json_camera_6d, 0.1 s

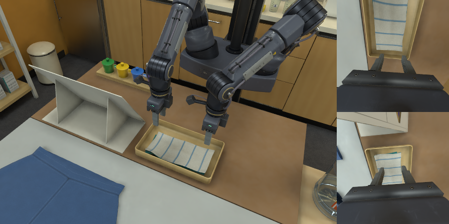R -34 22 972, -3 73 68, 42 -61 67, 50. L 150 86 914, -3 73 69, 42 -61 67, 50. Base. Camera 822, 3 -73 -69
{"right": {"position": [-0.034, 0.022, 0.972], "rotation": [-0.907, -0.311, 0.285, 0.421, -0.610, 0.671], "gripper": 0.050}, "left": {"position": [0.150, 0.086, 0.914], "rotation": [-0.908, -0.306, 0.284, 0.417, -0.614, 0.670], "gripper": 0.050}, "base": [0.000, 0.000, 0.000]}

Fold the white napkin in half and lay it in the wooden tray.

{"right": {"position": [-0.032, 0.015, 0.972], "rotation": [-0.906, -0.312, 0.285, 0.421, -0.613, 0.668], "gripper": 0.050}, "left": {"position": [0.152, 0.079, 0.913], "rotation": [-0.909, -0.306, 0.285, 0.417, -0.618, 0.667], "gripper": 0.050}, "base": [0.000, 0.000, 0.000]}
